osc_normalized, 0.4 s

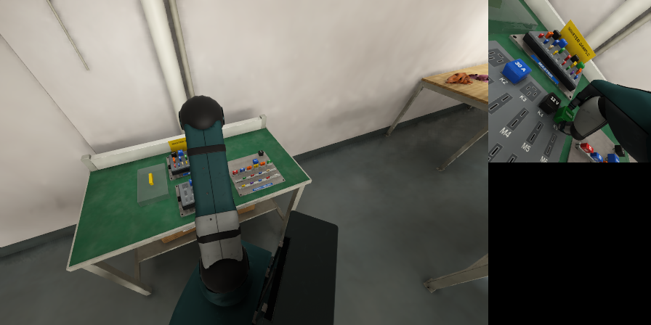R 356 -427 870, -7 -11 -99, 69 -73 3, 11, tips 14 29 123, 15 64 125, 6 45 63. Base. Head -68 46. Camera -31 101 1618, 26 -64 -72, -93 -38 0

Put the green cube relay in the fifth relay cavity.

[0.002, -0.007, 0.059, 0.000, 0.000, 0.000, 0.66, -0.028, -0.255, 0.101, -0.042, 0.251, 0.112, 0.000, 0.000, 0.000, 0.000, 0.000, 0.000, 0.000, 0.000]
